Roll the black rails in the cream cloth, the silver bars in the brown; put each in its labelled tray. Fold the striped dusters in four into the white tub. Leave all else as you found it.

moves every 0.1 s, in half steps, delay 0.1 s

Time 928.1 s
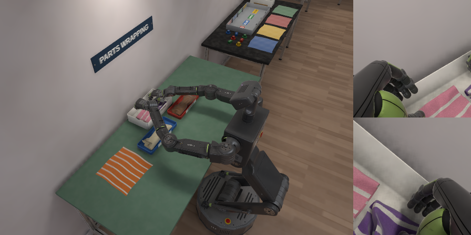C547 R452849611473596513414470542039t515520624i521574625m504574626r487574621l472576609e560796579 L439817566495593536577527442029t515475624i521431625m504431625r487431622l472429609e491791464

R505496497
Rt500499501
hold
hold
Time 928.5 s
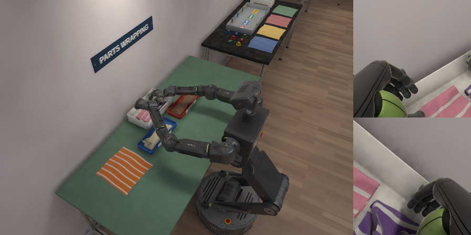C547 R452849611474596513414471542039t515520624i521574625m504574626r487574621l472576609e559796579 L439818566495593536577526442029t515475624i521431625m504431625r487431622l472429609e491791464

hold
Rt500505500i500496500m500495500r500496500l500495500
R510500496498500497500l500494500
R517502494496500490500t500506500i500496500m500495500r500496500
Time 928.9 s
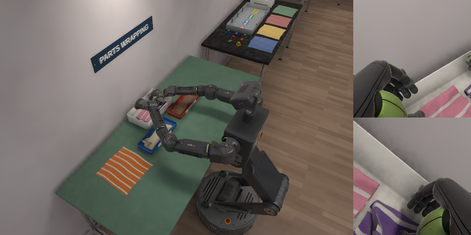C547 R452849611474596513414471542035t515522625i521572625m504572626r487573621l472574609e560796579 L439818566495593536577527442029t515475624i521431625m504431625r487431622l472429609e491791464

R520502490494500487500t500505500i500496500m500494500r500496500l500495500
R520502487494500487500t500504500i500496500m500495500r500496500l500495500
R520500487494500490500t500504500i500496500m500494500r500496500l500495500
R520500487494500490500t500503500i500496500m500494500r500496500l500495500
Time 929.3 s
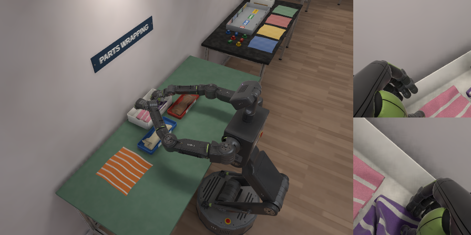C547 R456850609483598509412481543021t515530624i521567625m504565626r487568621l472567609e560795580 L439818566495593536577527442029t515475624i521431625m504431625r487431622l472429609e491791464

R519502489496500490500t500503500i500496500m500494500r500496500l500495500
R517502490496500490500t500503500i500496500m500494499r500496500l500495500
R514504492496500493500i500495500m500494499r500496500l501495500
R512504493497500495500t499502500i500495500m500494499r500496500l501495500
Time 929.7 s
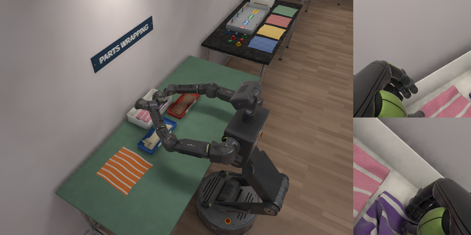C547 R459851607490599505411488543011t516535624i521563625m504559626r487563621l472561609e561794581 L439817566495593536577527442029t515475624i521431625m504431625r487431622l472429609e491791464

R510504494t500502501i500495500r500496500l500495500
R509504495499500498500t500503501i500494500m500495500r500496500l500495500
R508506498499500498500t500504501i500494500m500495500r500496500l500495500
R506506499t500506499i500492499m500494499r500495500l500495500
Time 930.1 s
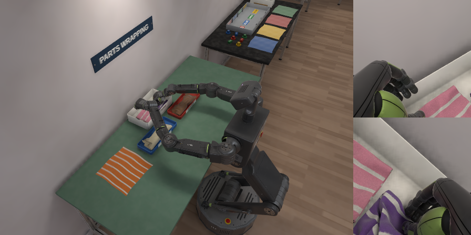C547 R460851606491600504410490543005t515537625i521560626m504555626r487558621l472555609e561793582 L439817566495593536577527442029t515475624i521431625m504431625r487431622l472429609e491791464

Rt500508499i500492499m500493499r500495500l500495500
Rt500508499i500492499m500493499r500495500
Rt500504499i500495499m500498499r500493500
Rt501511496i499492497m500496497
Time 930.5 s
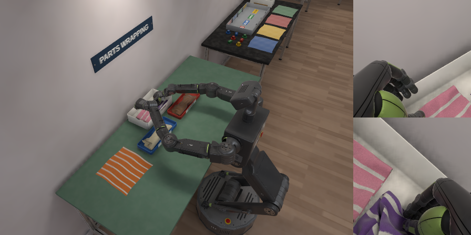C547 R460851606492600504410491543000t515539626i521555627m504551627r487552622l472550609e561793582 L439817566495593536577527442029t515475624i521431625m504431625r487431622l472429609e491791464

R504506500t502518494i499489496m500493497
Rt502524491i499488495m500492496
Rt503524492
hold
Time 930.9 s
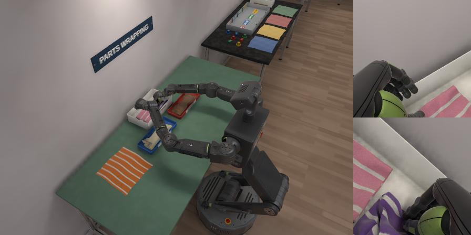C547 R460851606492600504410491543000t514539626i521550626m503550626r487548622l472549609e561793582 L439817566495593536577527442029t515475624i521431625m504431625r487431622l472429609e491791464

hold
Rt504524492m502492497
hold
R504504500
R504500500
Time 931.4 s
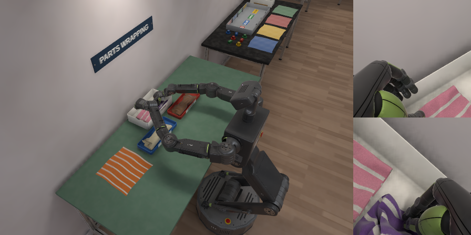C547 R460851606492600504410491543000t514540626i521548625m504551627r487548622l472549609e561793582 L439817566495593536577527442029t515475624i521431625m504431625r487431622l472429609e491791464

R504496500501500502500
R503492501t503524492i499492497m501490496
R500486500502500503500
R500484500502500503500
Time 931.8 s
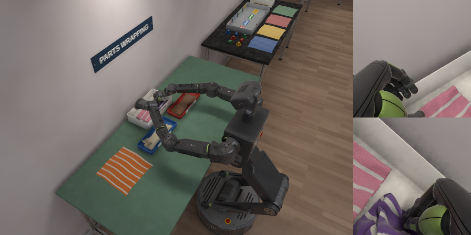C547 R460850607491599505410490543000t513541626i521546624m504551627r487547621l472549609e562793583 L439818566495593536577526442029t515475624i521431625m504431625r487431622l472429609e491791464

R500484500502500503500t503524491m500490495
R500486500503500505500
R500486500503502505500
R499486503503502505500
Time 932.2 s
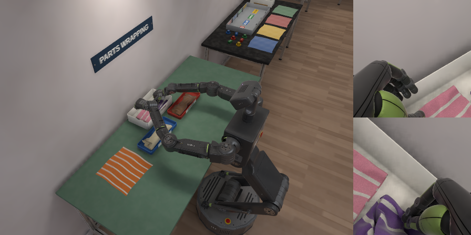C547 R459847607488599507411486543000t513542626i522546624m504552628r487547621l472549609e563792584 L439817566495593536577527442029t515475624i521431625m504431625r487431622l472429609e491791464

R497486502
R497486502500500504500
R496488500501500506500
R499490503
